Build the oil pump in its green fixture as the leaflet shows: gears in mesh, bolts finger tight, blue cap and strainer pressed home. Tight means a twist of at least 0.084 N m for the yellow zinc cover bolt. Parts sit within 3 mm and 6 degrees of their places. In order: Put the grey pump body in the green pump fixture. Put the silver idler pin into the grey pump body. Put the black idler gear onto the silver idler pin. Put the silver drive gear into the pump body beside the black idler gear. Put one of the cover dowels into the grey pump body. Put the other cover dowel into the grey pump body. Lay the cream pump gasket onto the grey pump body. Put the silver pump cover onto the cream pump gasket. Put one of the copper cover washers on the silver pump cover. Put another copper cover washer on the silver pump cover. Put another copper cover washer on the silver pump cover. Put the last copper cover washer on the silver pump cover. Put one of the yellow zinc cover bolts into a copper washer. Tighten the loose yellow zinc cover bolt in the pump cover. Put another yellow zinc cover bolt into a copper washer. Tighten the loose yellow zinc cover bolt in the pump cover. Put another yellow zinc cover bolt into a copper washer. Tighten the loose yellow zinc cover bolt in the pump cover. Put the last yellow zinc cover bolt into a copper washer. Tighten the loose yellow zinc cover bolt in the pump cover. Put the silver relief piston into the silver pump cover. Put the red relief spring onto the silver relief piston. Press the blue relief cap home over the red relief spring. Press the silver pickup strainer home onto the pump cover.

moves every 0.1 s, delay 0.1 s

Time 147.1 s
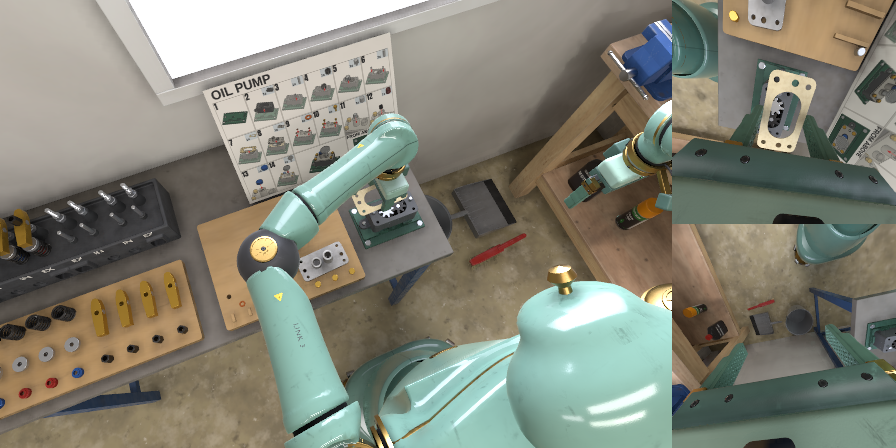C570 R622685332500600500408500462110e684640296 L524711341500600499461501592057e476652290

L512525499
L504517499
L500508499
hold
hold
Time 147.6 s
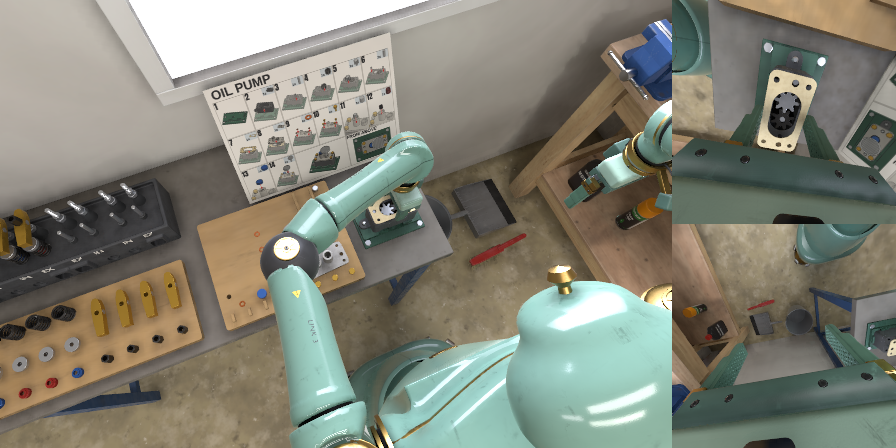C570 R622685332500600500408500462110e684640296 L529721341501600499462501593057e479658290

hold
L499500500500500501500
L499502501500499502500
L500503500501499502500
L500503500
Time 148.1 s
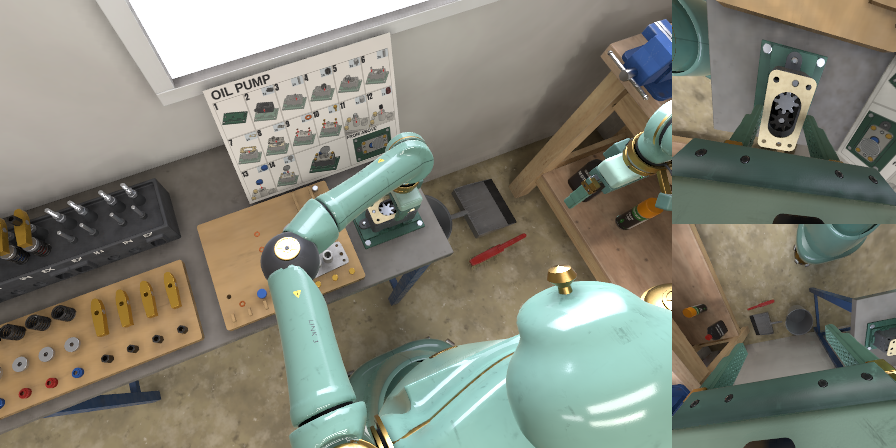C570 R622685332500600500408500462110e684640296 L529721341499600499462500592057e479658290

L500503500
L500504499
L500505499
L500504500
L500503500
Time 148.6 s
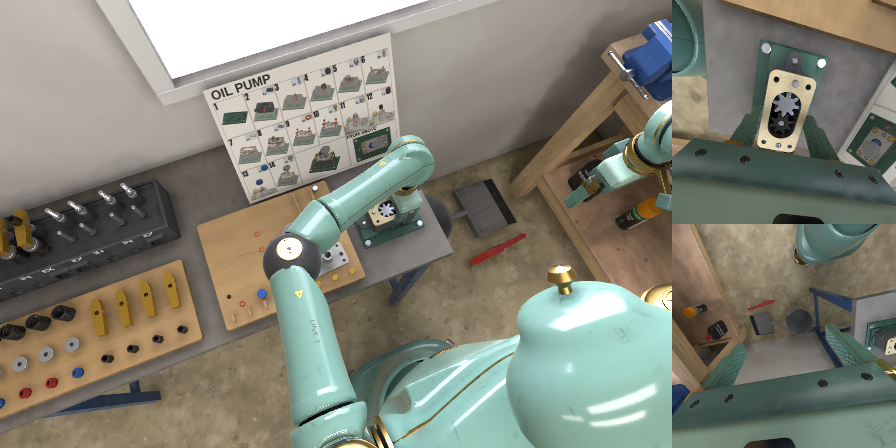C570 R622685332500600500408500462110e684640296 L529723341498600500462499592057e479659290

hold
hold
hold
L500499500500500500514
L500499500500500500508
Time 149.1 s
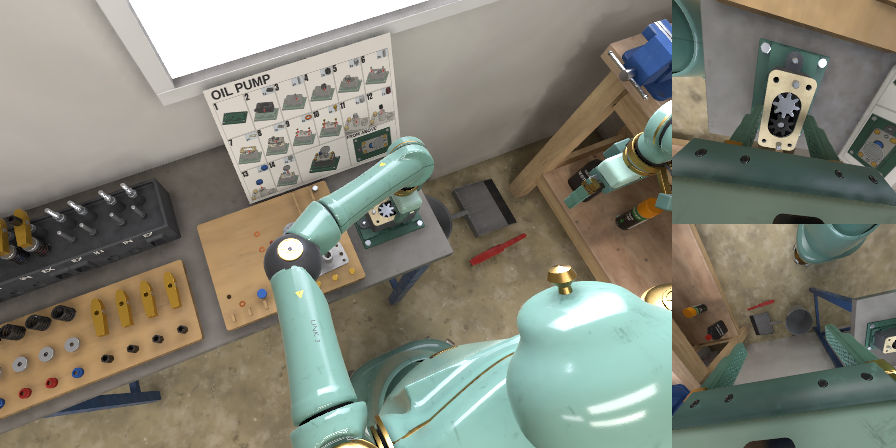C570 R622685332500600500408500462110e684640296 L529724341499600500462499592057e480659290

hold
L500500499
hold
hold
hold
L499493499
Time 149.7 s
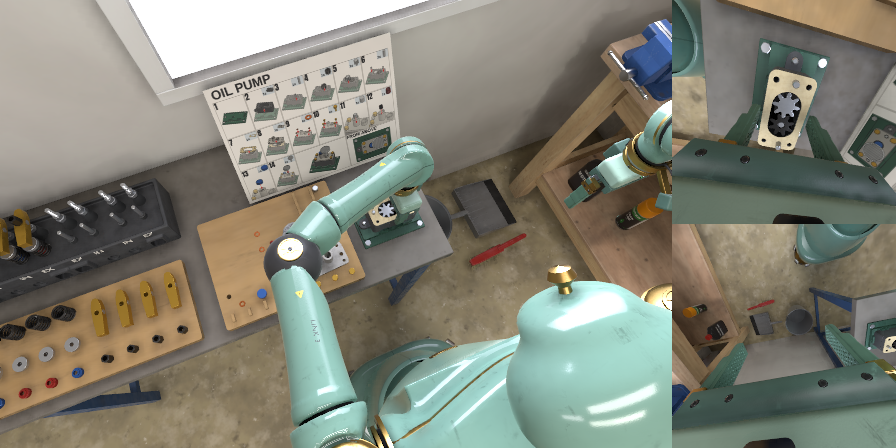C570 R622685332500600500408500462110e684640296 L529724341499600500462499592065e480659290

L496486497
L484485488500499500500
L469489479500499500504
L460494472500499499500
L457497470499498499500
